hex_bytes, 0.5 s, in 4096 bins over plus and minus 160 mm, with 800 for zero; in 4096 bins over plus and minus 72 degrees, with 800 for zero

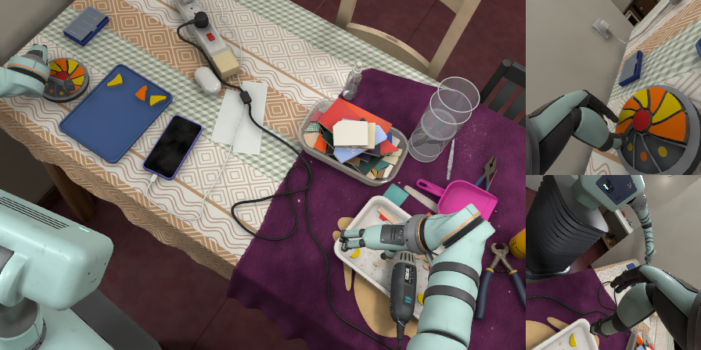R 249 983 333, -9 99 9, -97 -11 21, 61, tips 12 3 105, 18 76 105, 3 76 105. L -429 1130 802, -12 98 18, 16 19 -97, 12, tips 13 -22 105, 12 -57 106, 5 -36 62. Base. Camera 1155, 6 90 44, 100 -7 0

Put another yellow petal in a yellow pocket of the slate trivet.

8008008008008008003CF8008008008008008008008008007E37B4684800800800D87800800800800800800800800800800800800
